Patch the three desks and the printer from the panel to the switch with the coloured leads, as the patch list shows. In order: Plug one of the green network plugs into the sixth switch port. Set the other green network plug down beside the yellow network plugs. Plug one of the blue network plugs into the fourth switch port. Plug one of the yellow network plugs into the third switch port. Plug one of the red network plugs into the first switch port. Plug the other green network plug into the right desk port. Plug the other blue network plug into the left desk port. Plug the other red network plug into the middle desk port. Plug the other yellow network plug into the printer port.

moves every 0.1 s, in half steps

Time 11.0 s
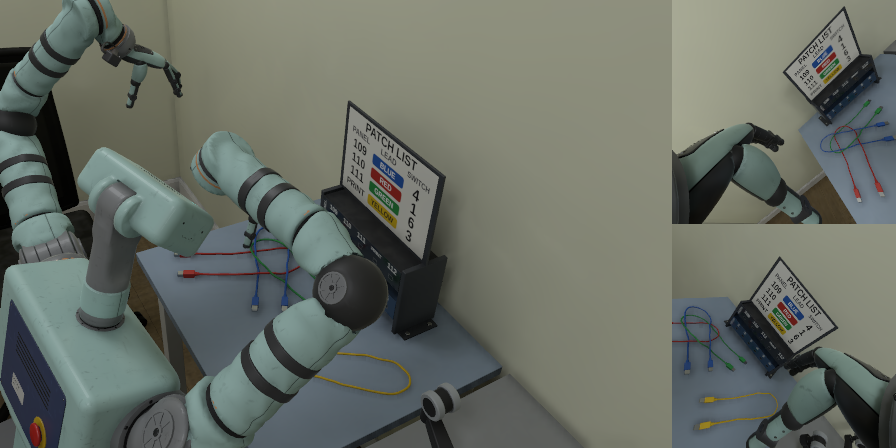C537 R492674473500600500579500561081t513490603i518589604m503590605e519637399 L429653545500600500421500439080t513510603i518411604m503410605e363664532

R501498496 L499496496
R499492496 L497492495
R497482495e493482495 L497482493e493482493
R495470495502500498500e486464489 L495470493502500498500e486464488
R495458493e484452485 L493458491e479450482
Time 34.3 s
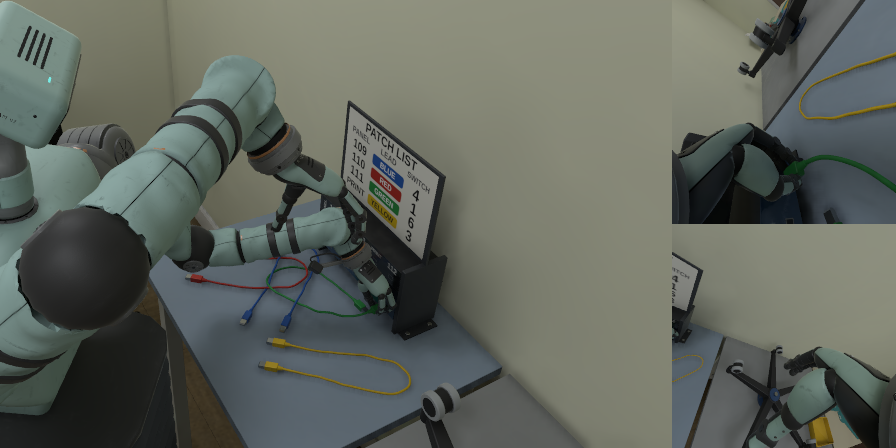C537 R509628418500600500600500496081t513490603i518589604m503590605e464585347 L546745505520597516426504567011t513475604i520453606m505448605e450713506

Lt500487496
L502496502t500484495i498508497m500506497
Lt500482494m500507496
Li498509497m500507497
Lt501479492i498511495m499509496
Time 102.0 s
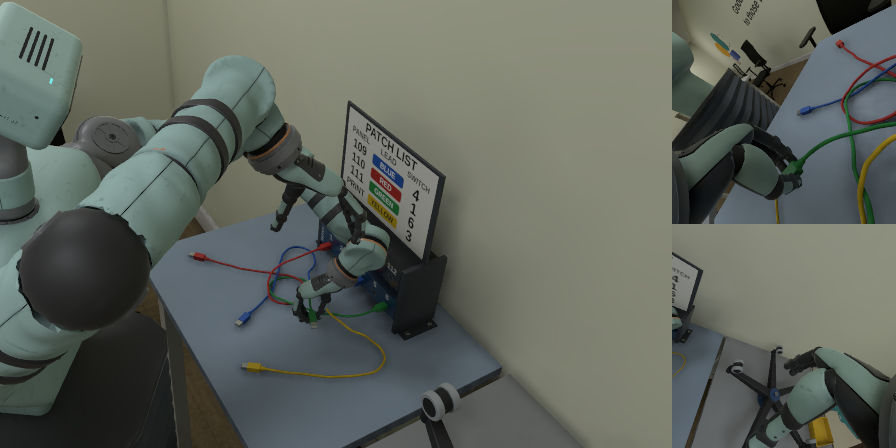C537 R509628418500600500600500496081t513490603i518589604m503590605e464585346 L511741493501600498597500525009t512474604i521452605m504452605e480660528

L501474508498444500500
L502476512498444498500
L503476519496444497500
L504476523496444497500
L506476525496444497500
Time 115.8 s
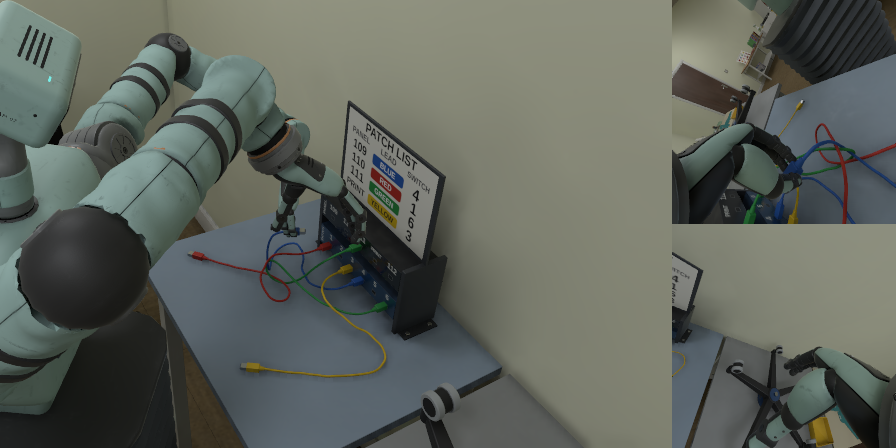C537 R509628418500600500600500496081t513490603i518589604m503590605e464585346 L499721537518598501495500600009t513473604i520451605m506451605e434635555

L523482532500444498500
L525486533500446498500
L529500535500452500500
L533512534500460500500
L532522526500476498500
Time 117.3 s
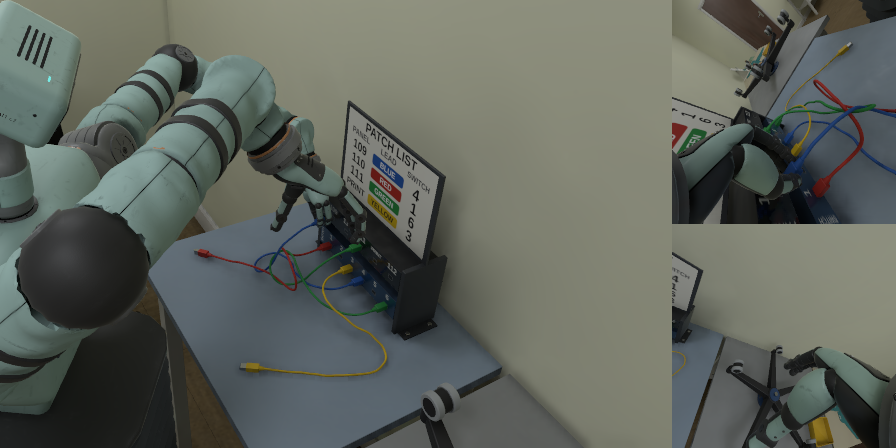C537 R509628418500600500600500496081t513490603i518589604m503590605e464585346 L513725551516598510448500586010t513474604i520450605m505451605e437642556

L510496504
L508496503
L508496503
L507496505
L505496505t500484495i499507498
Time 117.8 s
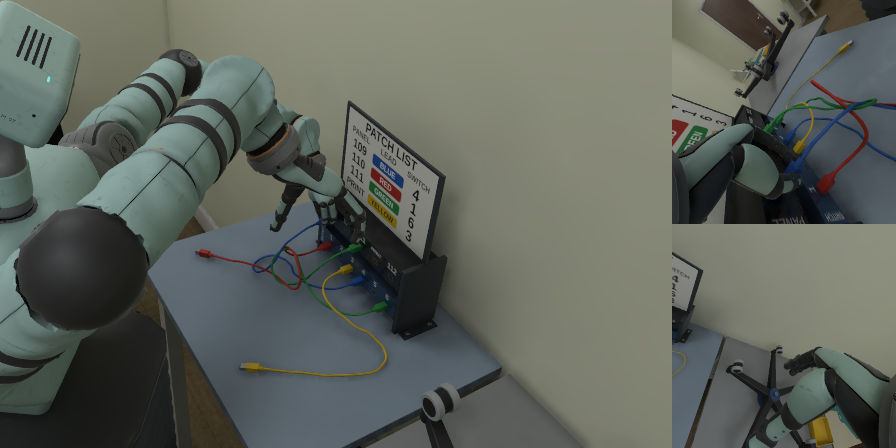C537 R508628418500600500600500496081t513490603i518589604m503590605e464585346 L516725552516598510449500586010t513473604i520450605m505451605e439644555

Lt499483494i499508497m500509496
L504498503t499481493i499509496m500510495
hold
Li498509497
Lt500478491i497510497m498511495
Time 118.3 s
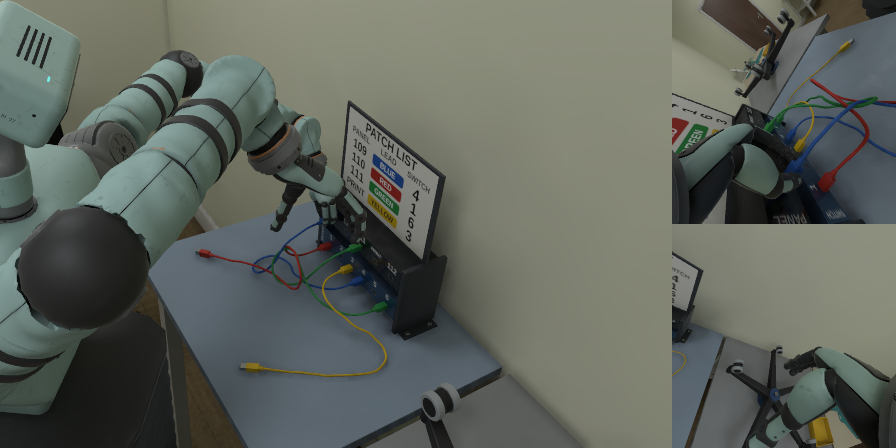C537 R508628418500600500600500496081t513490603i518589604m503590605e464585346 L516725553516598510449500586009t513473604i521450605m506451605e439644555

Lt502467483i496516494m498517491
Lt503465481i496518492m498518490
Li497519491m499519489
Li499521491
L501496504i501521491
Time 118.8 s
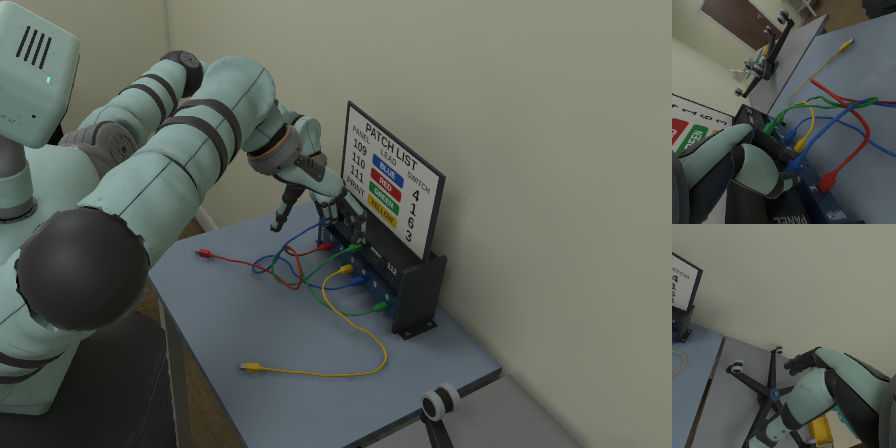C537 R509628418500600500600500496081t513490603i518589604m503590605e464585346 L516725553516598510449500586008t514472604i518450606m505451605e440644555

L501496504
L503498505t501466481i497519491
L505498507
L507498509
L506500511
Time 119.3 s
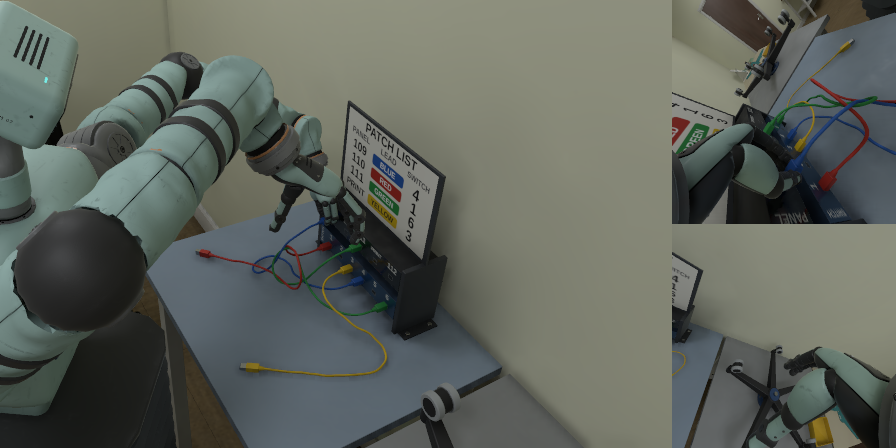C537 R508628418500600500600500496081t513490603i518589604m503590605e464585347 L517725553516598509449500586008t514471604i517450606m506451605e440645555

L506500513
L508500515
L510500516502500498500
Lt504466481i500520490
L504500511
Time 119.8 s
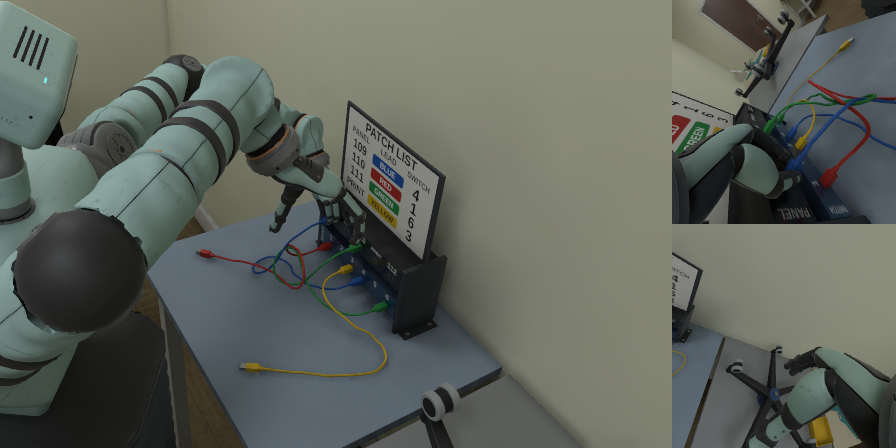C537 R508628418500600500600500496081t513490603i518589604m503590605e464585347 L518725554516598509450500587008t514471604i517450605m506450605e441646555

hold
L504500511
hold
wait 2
Le491520503
Le487530504
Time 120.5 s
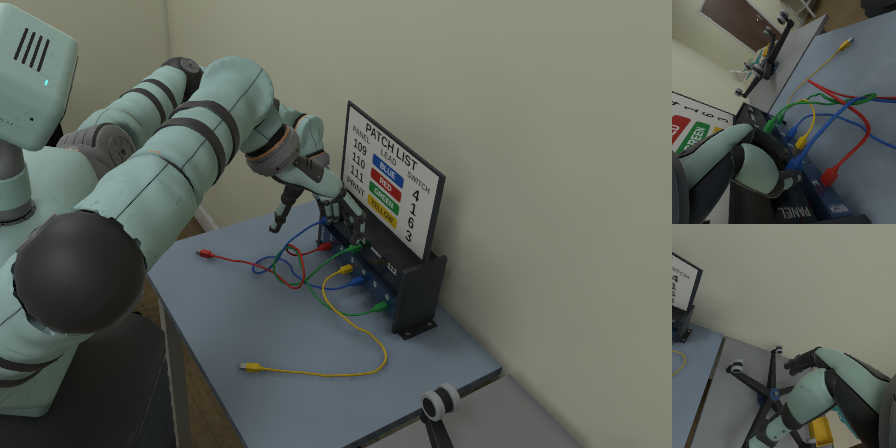C537 R508628417500600500600500496081t513490603i518589604m503590605e464585347 L518725554516598509450500587008t515471604i518450605m506450605e440648555

Le489530502
Le488534502
Le486540502
Lt501474488i499516494m498515493e488536500
L501498504t500491497i500505498m499506498
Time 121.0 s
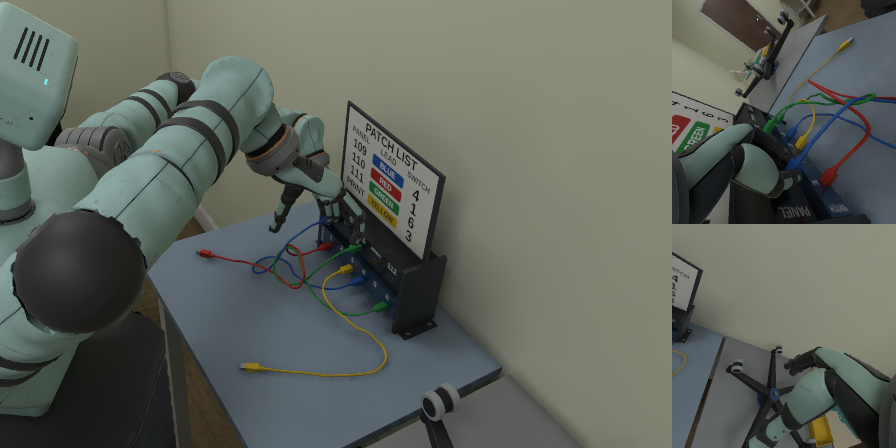C537 R508627417500600500600500496081t513490603i518589604m503590605e464585347 L518725554516598509450500587008t515471604i518449605m504450606e436656556

L500498500t500501500i500499500m501500500
L500498500t501501500i500499500m502499500
L498494500t500501500i499498500m501498500
L492480497t500502500i499498500
L484464489498498498500t499506500i500495500m500494499
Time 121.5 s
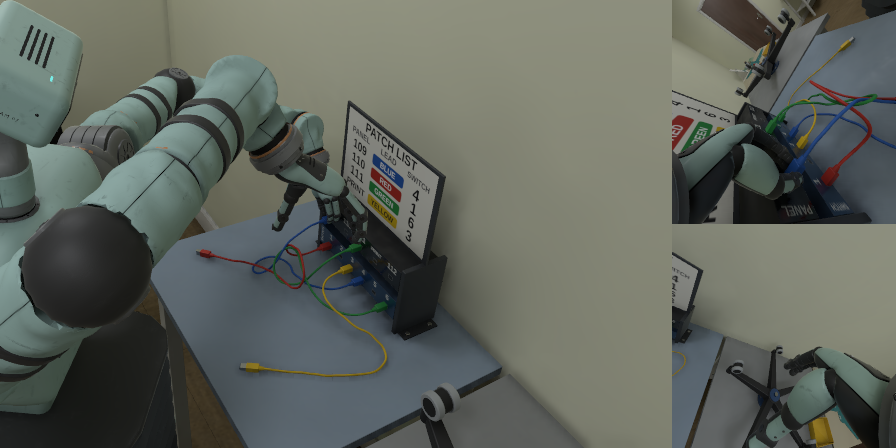C537 R509628418500600500600500496081t513490603i518589604m503590605e464585346 L517723554517598510449500586015t515474604i517446606m506447606e435654556

L459458477495494495500t499509500i501490499m500490498
L435460465491492490500t498507500i501493500m499492499
L431472462486486486500i502497500m499496500e435432501
L438490467481480483500e443458499
L443500476479478482500m500501500e431496501
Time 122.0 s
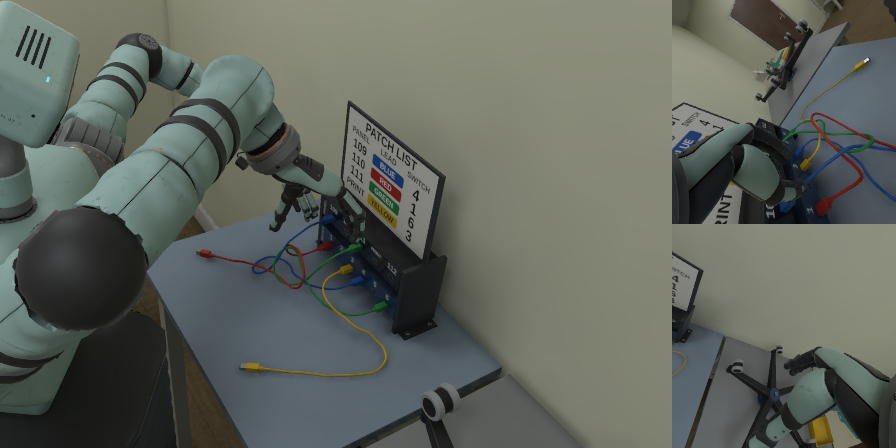C537 R508627418500600500600500496081t513490603i518589604m503590605e464585346 L502717545527596501439516578030t513482604i519439605m505439605e420638557

L442504482479474482500
L434508493473462481500
L425514500465450480500
L426520504464446484500
L432522509467446490500
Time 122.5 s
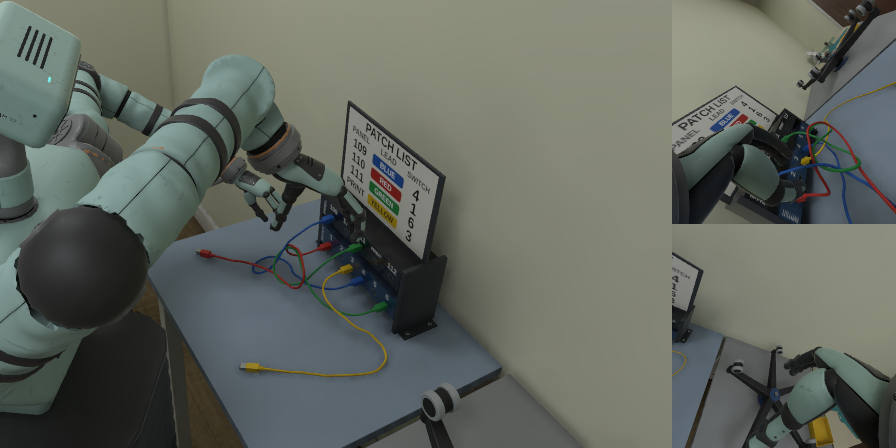C537 R508627418500600500600500496081t513490603i518589604m503590605e464585346 L485721545544590490419544539030t513482604i519439605m505439605e389653553

L438524510472448497500
L443526511475448504500
L445526511476446508500
L445524511480444513500
L443524511481442517500
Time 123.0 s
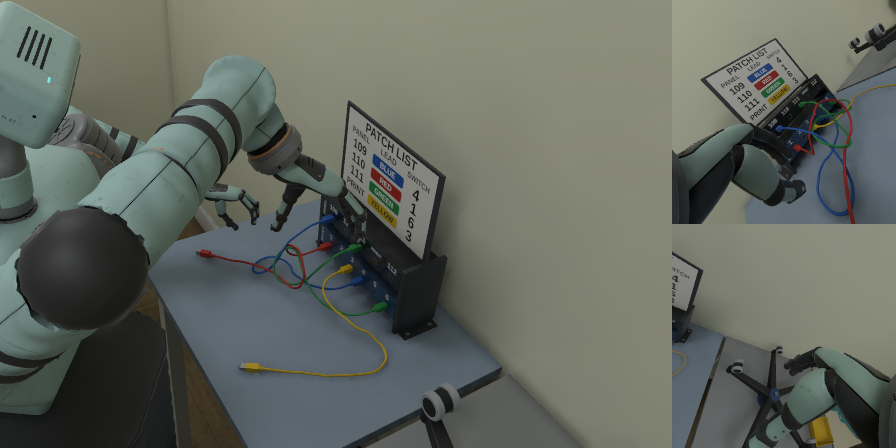C537 R509628418500600500600500496081t513490603i518589604m503590605e464585346 L470728548542591493410540483030t513482604i519439605m505439605e369661542

L445522511485442520500
L447522512488438526500
L448524510490434533500e489498492
L450526510494432537500e506512501
L456528511499432542500e519532509
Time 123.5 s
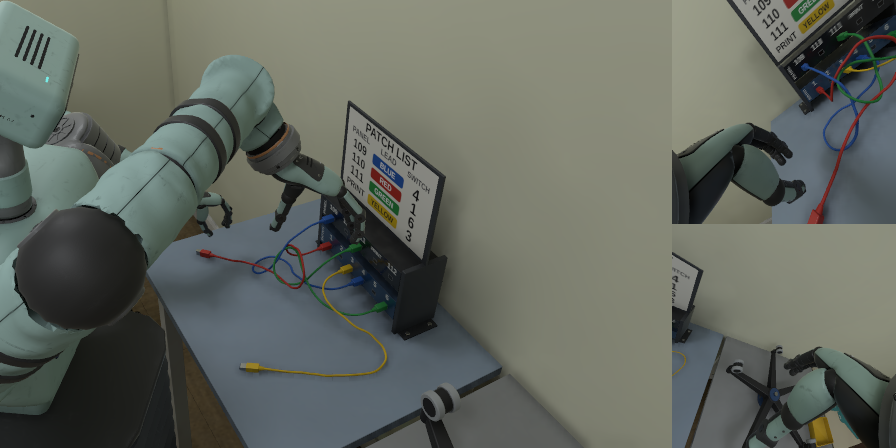C537 R508628418500600500600500496081t513490603i518589604m503590605e464585346 L454736552516599502431513429030t513482604i520439605m505439605e364662537

L462536508505436545500e540558515
L473540506509442546500e555584511
L488532502508460536500
L498522498504478523500
L502510498502490512500
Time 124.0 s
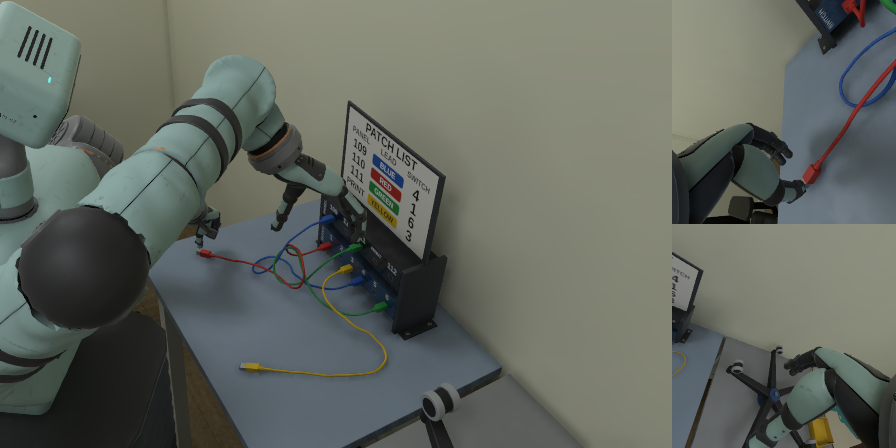C537 R509628418500600500600500496081t513490603i518589604m503590605e464585347 L448746554484598507461500408030t513482604i520439605m505439605e374679538

hold
hold
hold
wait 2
L498498500
L498498502
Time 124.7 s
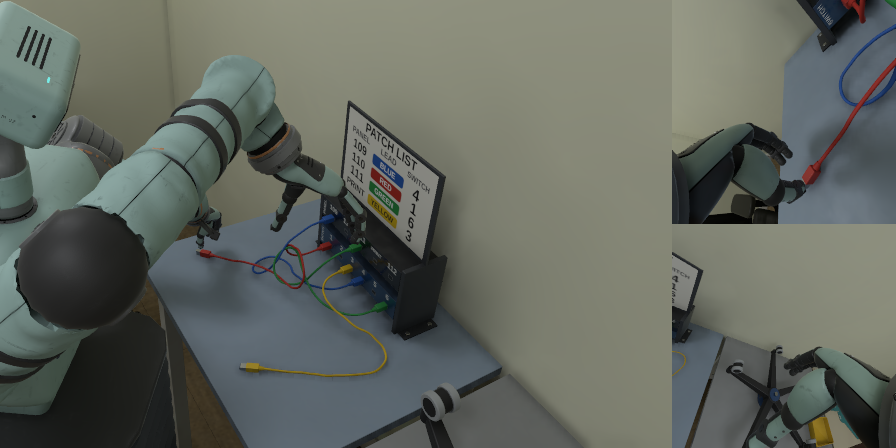C537 R509628418500600500600500496081t513490603i518589604m503590605e464585346 L449746554483598507462500408030t513482604i520439605m505439605e376681538

hold
hold
hold
L495504493499500494500
L490510486496498485500
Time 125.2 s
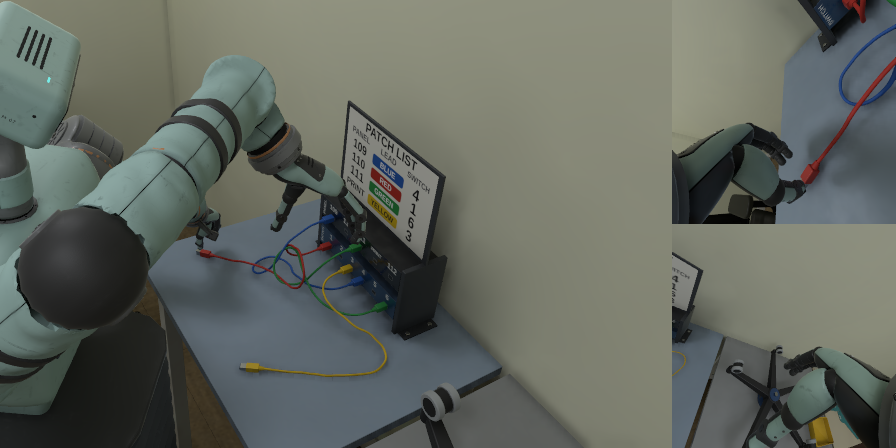C537 R509628418500600500600500496081t513490603i518589604m503590605e464585346 L448747553486599506462500408030t513482604i520439605m505439605e375681538

L485514481493498479500
L485518479490498476500
L487520482491498480500
L488522486494500485500
L493516493497500491500
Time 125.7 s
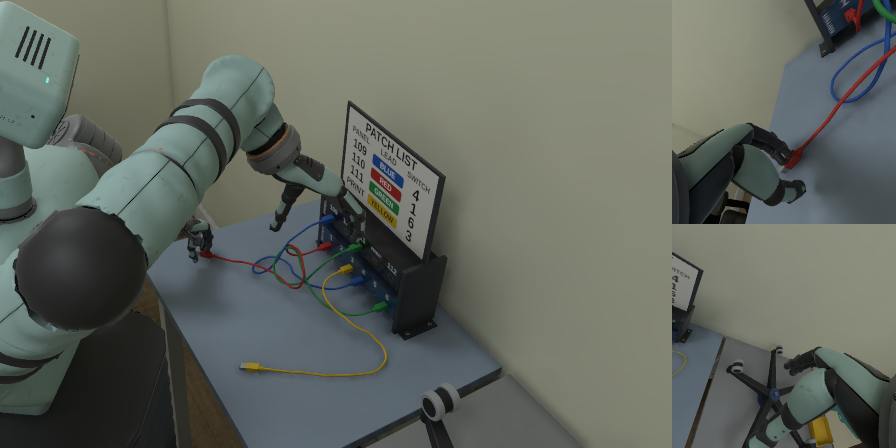C537 R508628418500600500600500496081t513490603i518589604m503590605e464585346 L445753549503600499463500407030t513482604i520439605m505439605e367680532

L498508498
L500504498
L500502500i501499500m500499501
L502502502e503496507
L503500507e509496510
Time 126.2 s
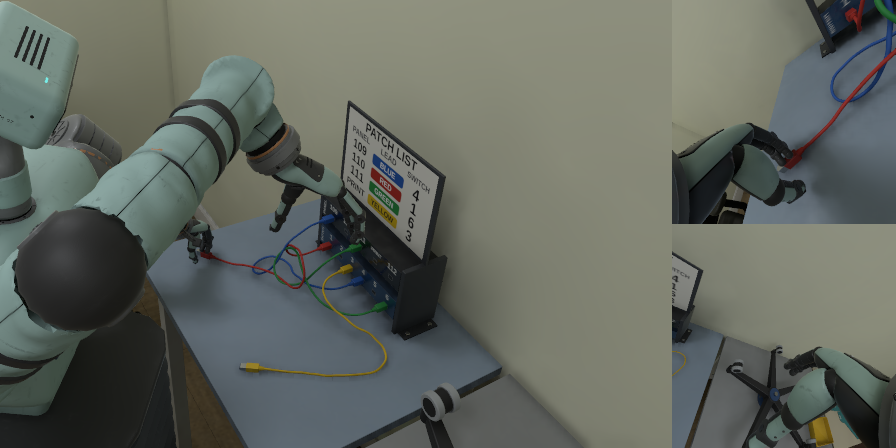C537 R508628418500600500600500496081t513490603i518589604m503590605e464585347 L446753549503600499463501407028t513482604i520441605m505441604e367680531

L504498511e507496509
L506498515m500497502e507496509
L506498515i500498501m500496502e509496510
L504500513e507496509
L504504513i499500500
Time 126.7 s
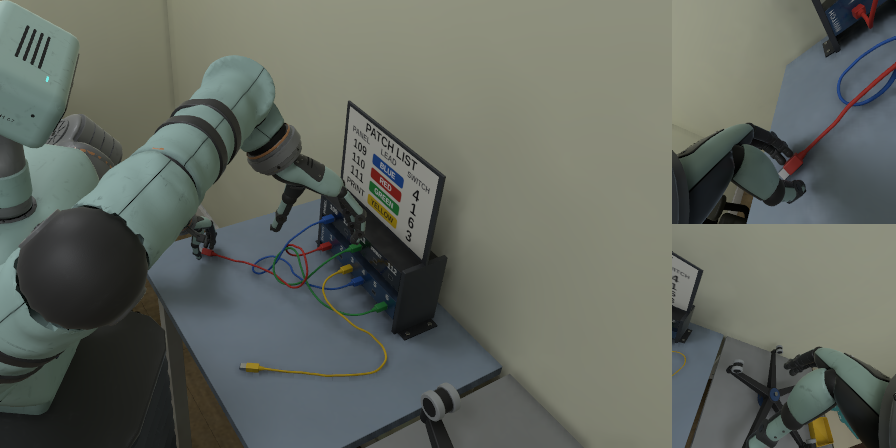C537 R508628418500600500600500496081t513490603i518589604m503590605e464585347 L447754553503600499463500407031t513482604i520438606m505438606e369679534

L504502511
L505488507502500502500m500501499
L503476505503500507500
L507476505507500517500i501500500m500502499
L513480508512500526500
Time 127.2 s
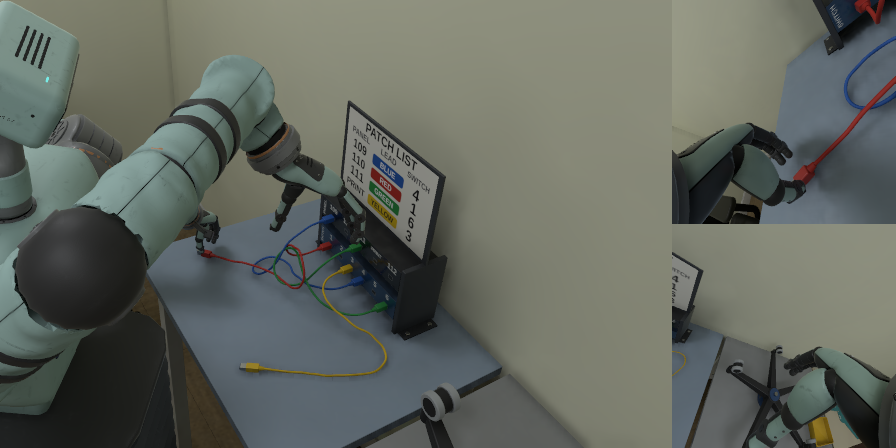C537 R508628418500600500600500496081t513490603i518589604m503590605e464585346 L449751556494600503463501407030t513482604i520439605m505439605e372679536

L511486510510500526500
L507490507507500519500e532510515
L504494503
L500496498502500502500
L498496498
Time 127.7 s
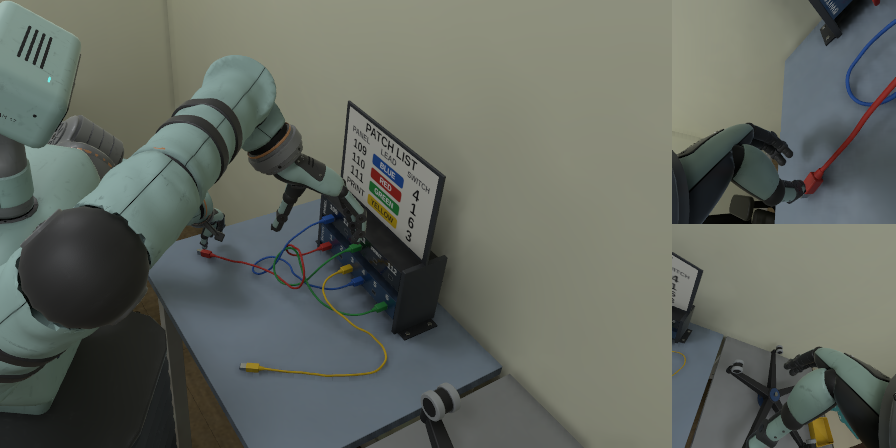C537 R509628418500600500600500496081t513490603i518589604m503590605e464585346 L450749558482598508463501407030t513482604i520439605m505439605e378681539

hold
hold
hold
L495500491497500493500
L490502484494502487500
L484502477493502481500
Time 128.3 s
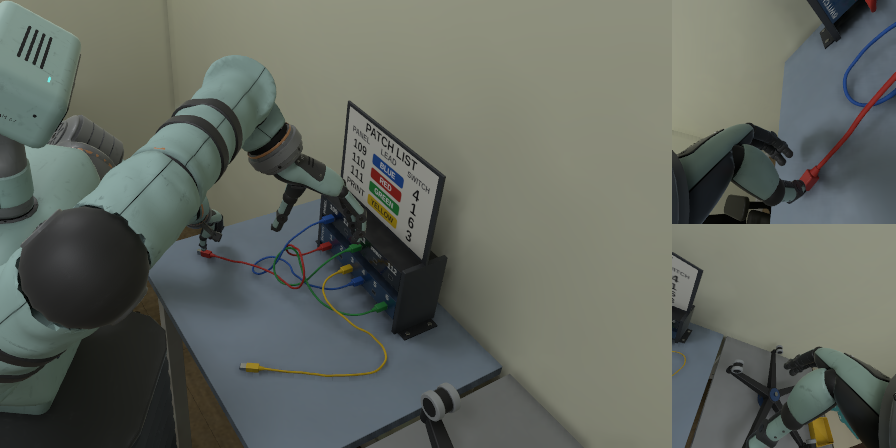C537 R509628418500600500600500496081t513490603i518589604m503590605e464585346 L449750556487599505463500407030t513482604i520439605m505439605e376680538

L482504475491502478500
L484510477491502480500
L487514482493502483500
L494512489
L499508496
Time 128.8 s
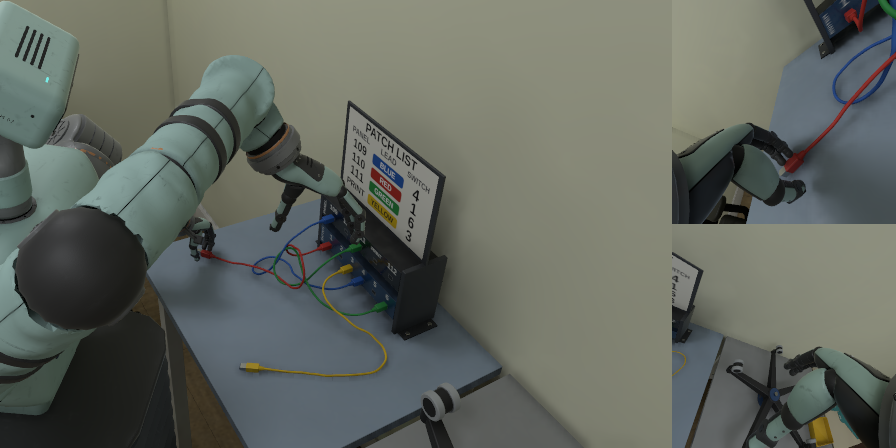C537 R508628418500600500600500496081t513490603i518589604m503590605e464585347 L447753551503600499461500408030t513482604i520439605m505440605e368678533

hold
L497502495498500500500m500499501
L495500491
L494498489
L494498487
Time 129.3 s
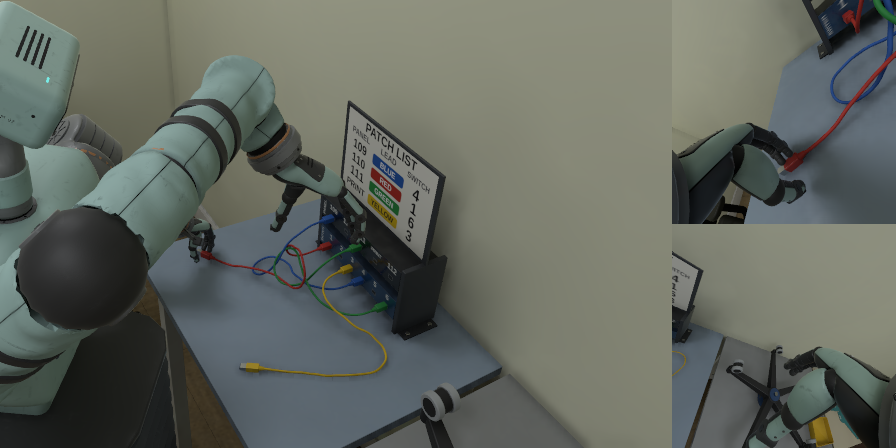C537 R508628418500600500600500496081t513490603i518589604m503590605e464585347 L446753550503600499461500408030t513482604i520439605m505439605e367678533

L494498487e498498500
L494500487
L494500487
L494502487m501500501
L495504491i499501500
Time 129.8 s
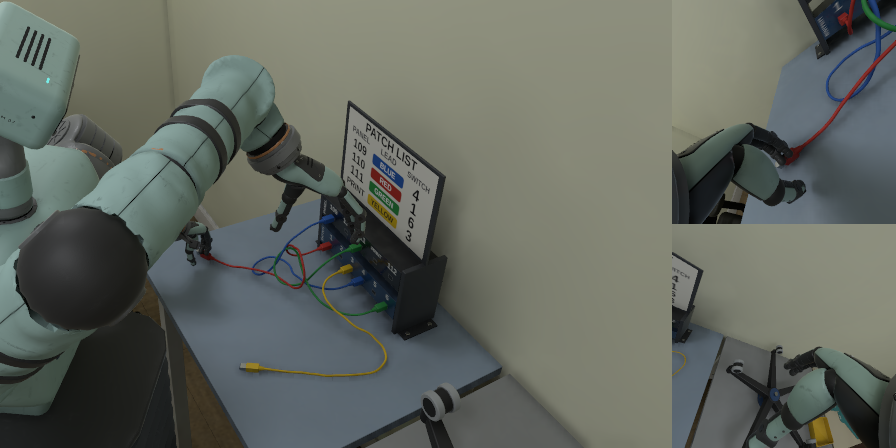C537 R508628418500600500600500496081t513490603i518589604m503590605e464585347 L445753547503600499461500408030t513482604i520439605m505439606e366679531

L497504493
Lm500500499
hold
Lm499498500
Li501497500
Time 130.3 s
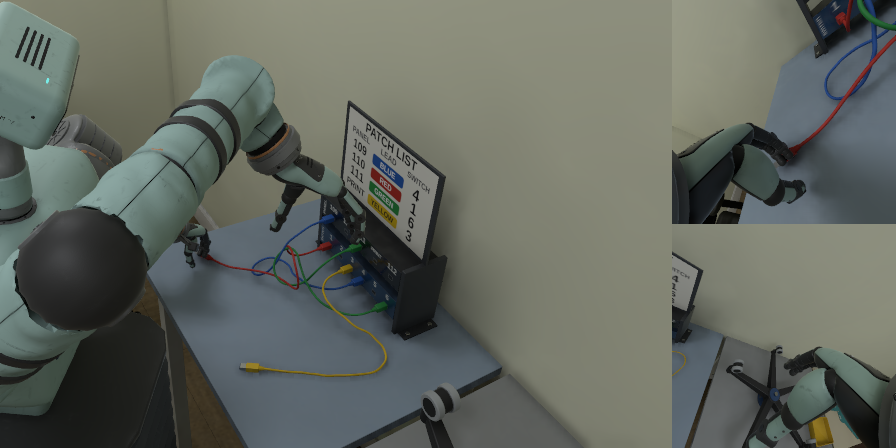C537 R508628418500600500600500496081t513490603i518589604m503590605e464585347 L445754546503600499461500408028t513482604i519442605m506440605e366679531

hold
hold
hold
L500492502i500500501
L501486506
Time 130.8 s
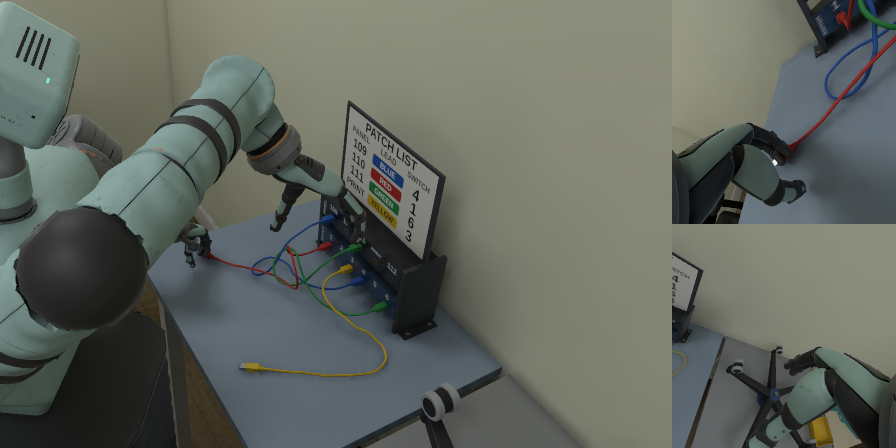C537 R508628418500600500600500496081t513490603i518589604m503590605e464585347 L445754546503600498461500408030t513482604i520439605m505439605e366679531

L504486513
L507490517
L509494520m500501500
L507498517
L504504511
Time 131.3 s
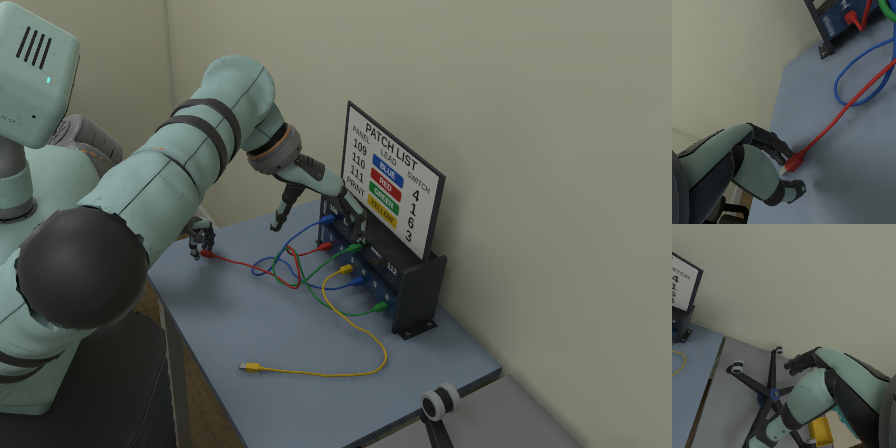C537 R509628418500600500600500496081t513490603i518589604m503590605e464585347 L447752551503600498461499408030t513482604i520439606m505439605e368677534

L501508504
L497504495
L494502489m501499501e498498500
L492504487m501499501
L492504485i500500499
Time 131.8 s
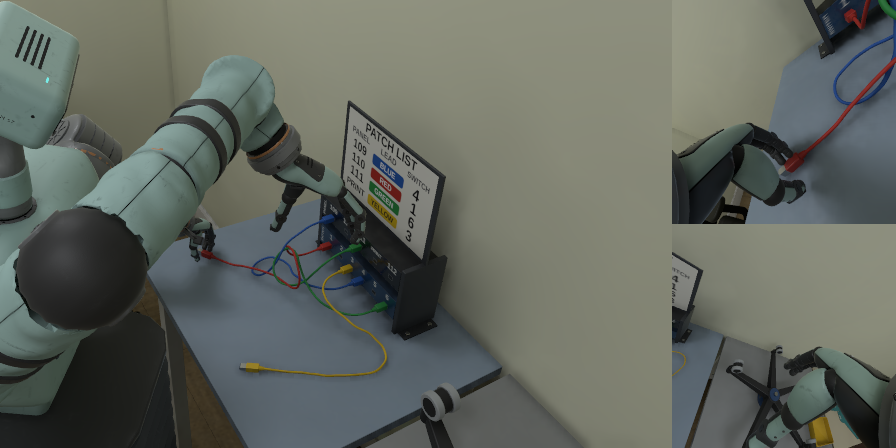C537 R508628418500600500600500496081t513490603i518589604m503590605e464585347 L446753551503600499461500408030t513482604i520439606m506439605e368678534

L492506485
L492506485
L492508485i500502499
L494508487i500503500
Li499503500m499500502
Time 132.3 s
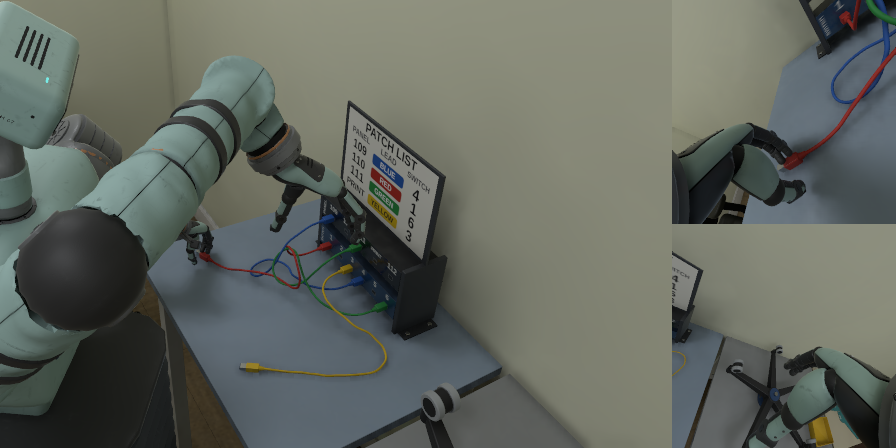C537 R508628418500600500600500496081t513490603i518589604m503590605e464585347 L445753548503600500461501408031t513482604i520437605m506438604e367679532

Li499504500m499501502
L497508495
Li499504500m500500503
L497506495
L497498495498500500500
L498490498500502500500i500504499
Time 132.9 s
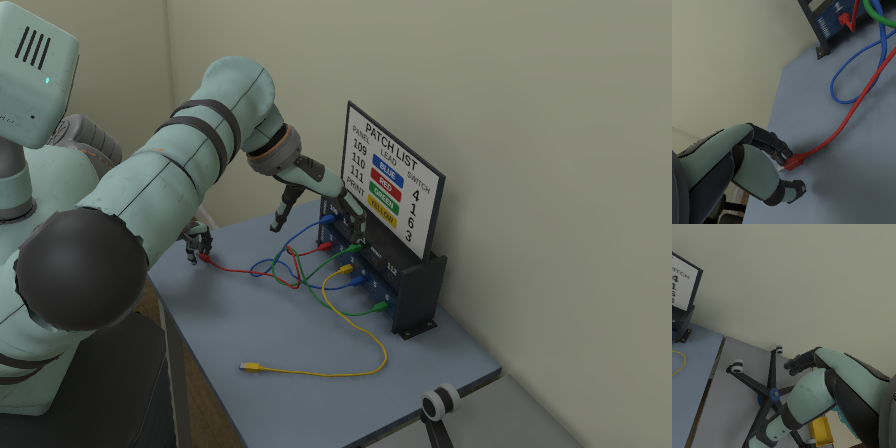C537 R508628418500600500600500496081t513490603i518589604m503590605e464585347 L445753548503600500461501408029t513482604i520439606m505441606e366679531

L504484503501506504500m500498502
L509482508503514509500i500501499m500498500
L513486510504520511500i500498500m500500498
L513490510504522511500m500500498
L509494508505518509500i500498501e522478528
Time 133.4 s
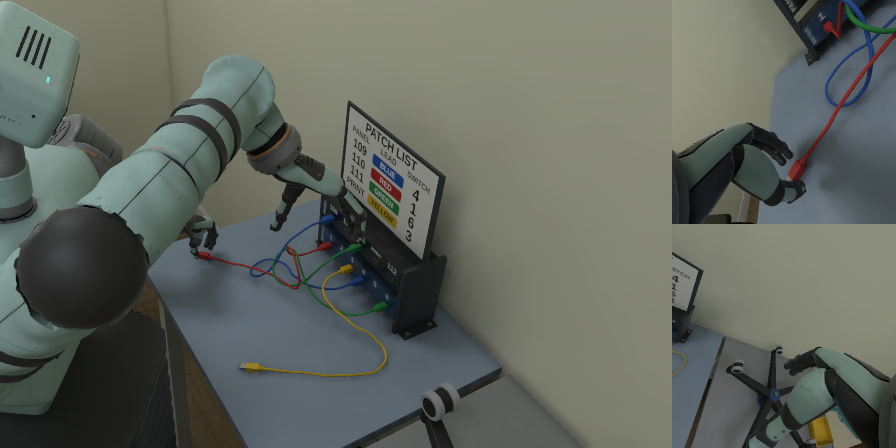C537 R509628418500600500600500496081t513490603i518589604m503590605e464585346 L448750550496600503449500414029t513482604i520441605m505440606e370674537

L505496505505514507500
L502496502501508504500
hold
hold
hold
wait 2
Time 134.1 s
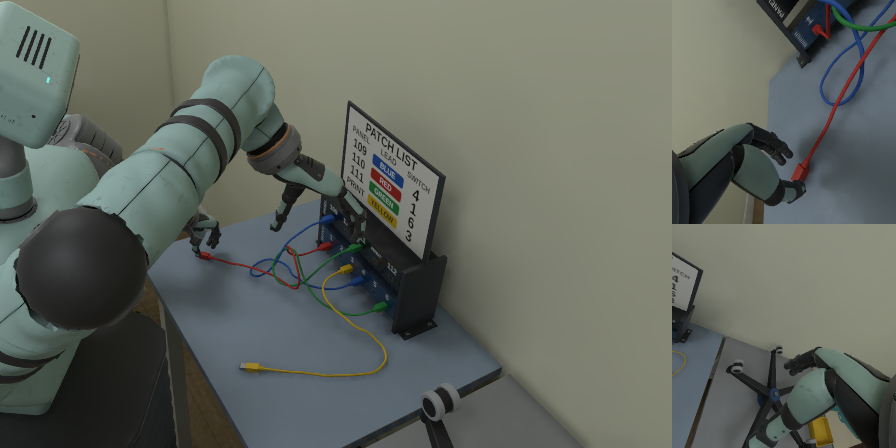C537 R508628418500600500600500496081t513490603i518589604m503590605e464585346 L448750551493600505443500418030t513482604i520440606m505439605e372671540

L499498496
hold
hold
hold
L500504500502494500500t500496501i500504500m500504500
L500512502504486503500t500492499i500506499m500504499
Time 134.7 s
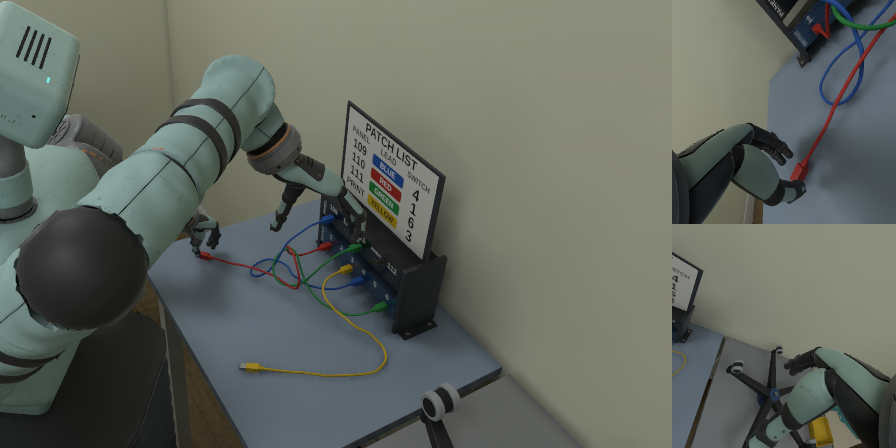C537 R508628418500600500600500496081t513490603i518589604m503590605e464585346 L448751551492600505445500417028t513481604i520440606m505440605e372673540

L499518504503480505500t500499500i500503500m500502500
L499520504503478505500t500494499i500504499m500503499
L502518502501482504500t500501500i500499500m500501500
L500512500501486504500
L498504500
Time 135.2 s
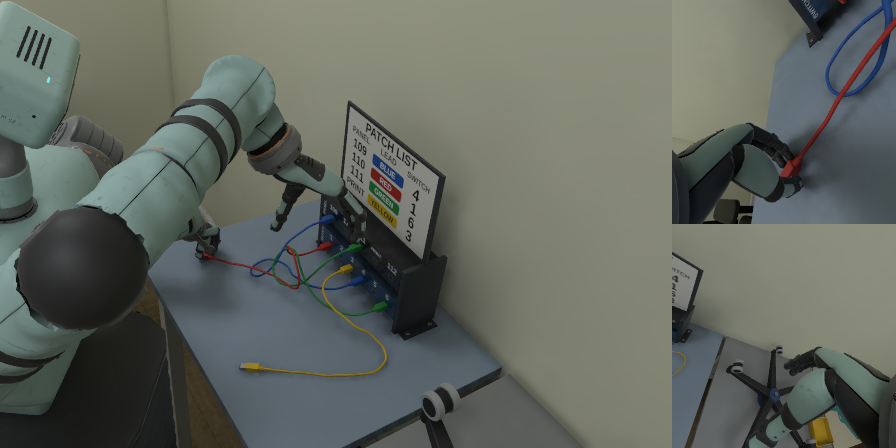C537 R509628418500600500600500496081t513490603i518589604m503590605e464585346 L448756552487599505460500409020t513477604i520444605m505444605e375684536

L498500498
hold
hold
Lt500499500i500502500m500502500
Lt500497500i500504500m500504500
Li500504500
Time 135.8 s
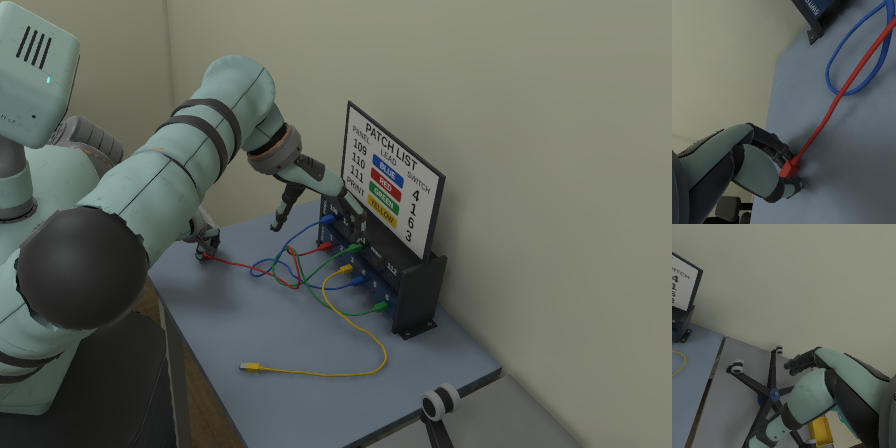C537 R509628418500600500600500496081t513490603i518589604m503590605e464585346 L448756552487599506460500408018t513476604i520446605m505446605e375684535

Lt500497500i500505500m500504500
Lt500497500i500505500m500504500
Li500505500m500504500
Lt500497500i500505500m500504500
Lt499502500m500504500
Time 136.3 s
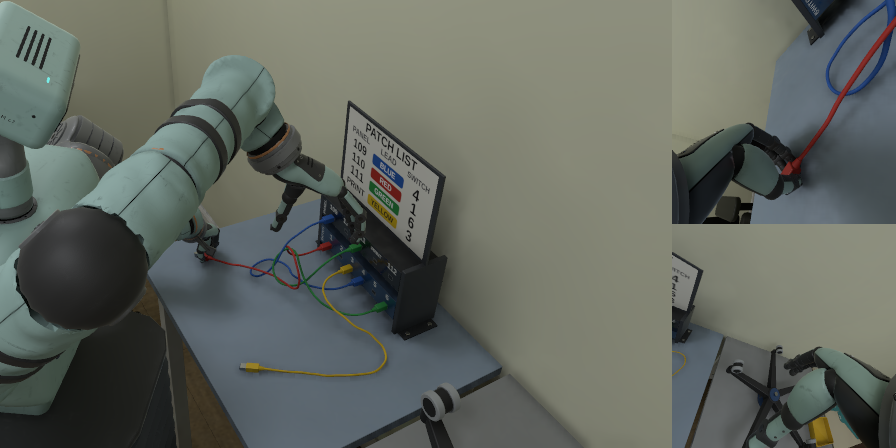C537 R509628418500600500600500496081t513490603i518589604m503590605e464585347 L448756552487599506460500408010t513474604i520451606m505451605e375684535

Lt500495499i500502499m500501499
Lt501488497i499504498m500503498
Lt502482494i499506497m500505497
hold
L500494500i498508497m499507497
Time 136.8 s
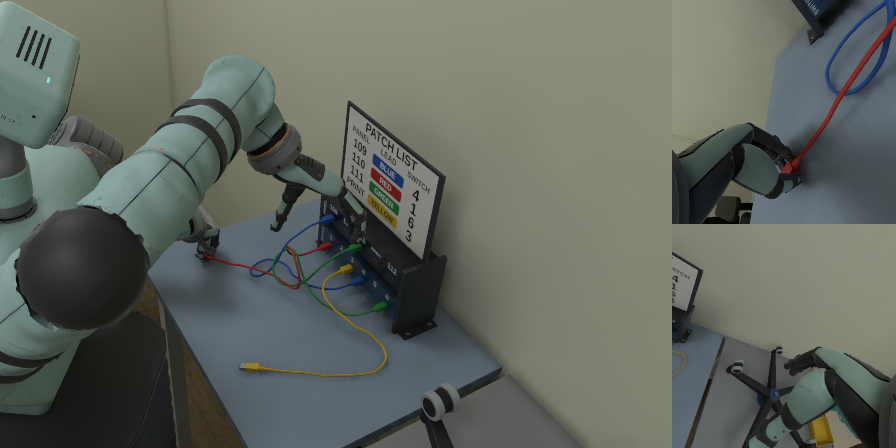C537 R509628418500600500600500496081t513490603i518589604m503590605e464585347 L448756552487599506460500408008t513472604i520451605m506451605e375684535

L498486498507500497500t501486495i498509497m499508497
L498476498515500494500e489500492
L497468495522500489500e484500487
L497462495529502486500e481506479
L497464493533502485500e480512474
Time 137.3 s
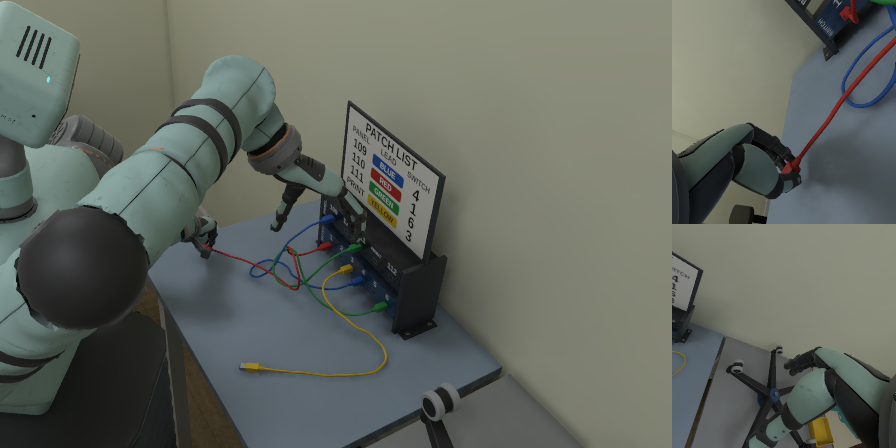C537 R509628418500600500600500496081t513490603i518589604m503590605e464585346 L448749552496597524460520411008t513472604i520452605m505452605e372685532

L497468493535502486500e484512477
L499472496535504486500
L498476498535504484500
L498478498535504484500
L499478496535504484500
